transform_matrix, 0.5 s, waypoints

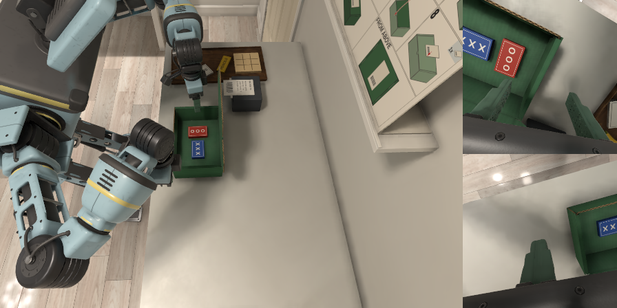R 420 -320 168, 0 0 -100, 4 100 0, 0. L 487 4 113, 1 -1 -100, -20 98 -1, 78. Base. Camera 554 -652 898, 5 48 -87, 100 -5 3
right matrix: -0.999 0.038 0.000 0.420 0.038 0.999 0.001 -0.320 0.000 0.001 -1.000 0.168; gripper: 0.000
left matrix: -0.979 -0.204 0.008 0.487 -0.204 0.979 -0.009 0.004 -0.006 -0.011 -1.000 0.113; gripper: 0.078
base: 0.000 0.000 0.000

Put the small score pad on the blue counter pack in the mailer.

right matrix: -0.999 0.038 0.001 0.420 0.038 0.999 0.001 -0.321 -0.001 0.001 -1.000 0.169
left matrix: -0.845 -0.534 -0.001 0.500 -0.534 0.845 -0.004 0.198 0.003 -0.003 -1.000 0.077
